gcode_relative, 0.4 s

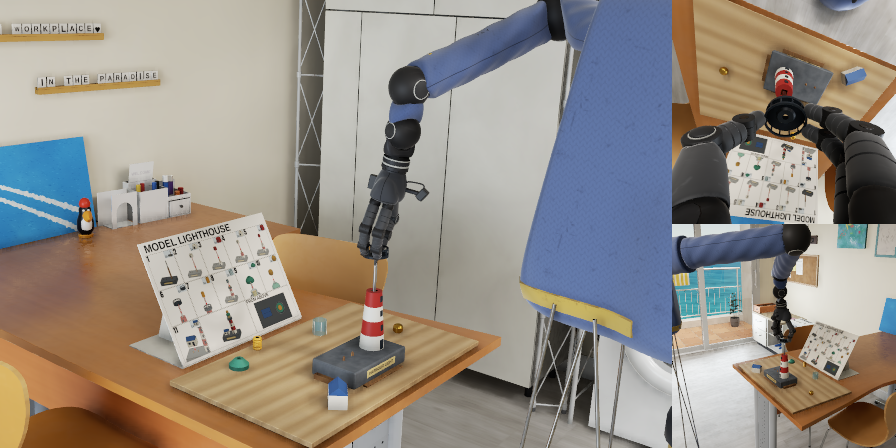R 704 -164 300, 15 7 -99, -34 94 1, 48, tips 0 -36 176, 15 35 178, -15 36 178. Base. Camera -431 1226 834, 65 -71 -26, -73 -68 4

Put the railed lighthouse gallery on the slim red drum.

G91 G1 X-0.2 Y-1.3 Z-4.2 A-0.3 B-1.7 C0.0 S33.5
